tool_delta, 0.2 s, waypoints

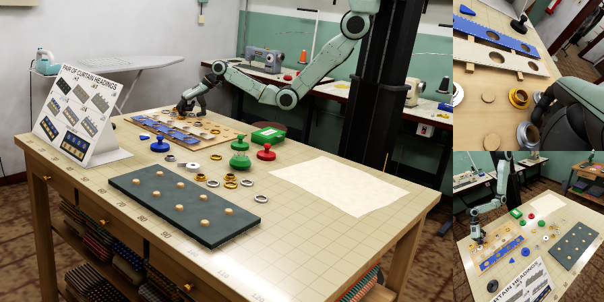R -123 589 1858, 0 100 0, -99 0 -13, 27, tips 22 24 129, 22 88 130, 8 52 89, -13 48 80. Base. Camera 595, 3 37 93, 100 -7 0

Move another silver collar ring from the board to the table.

R500499501500500500499t500502500i500498500m500500500r500500500 B500500500
